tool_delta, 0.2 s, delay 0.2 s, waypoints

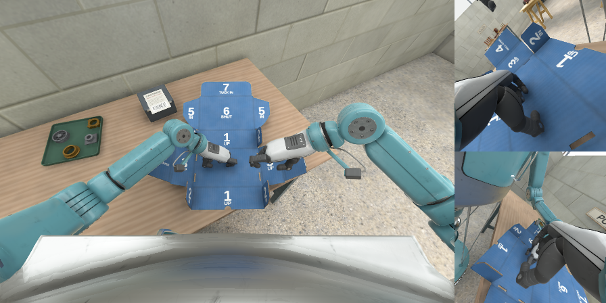R 106 436 202, -22 98 0, -98 -22 -2, 29, tips 16 17 107, 16 77 108, 6 43 74. L -28 596 281, 1 100 1, -100 1 -2, 29, tips 16 -17 107, 16 -78 107, 6 -43 74. Base. Head 0 60. Camera 595, 0 87 50, 100 0 0

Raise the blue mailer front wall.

R537505531501501500501t500500500i500500501m500500500 L500502511499501501502t497501501i500498502m500500500 B500500500 E499500
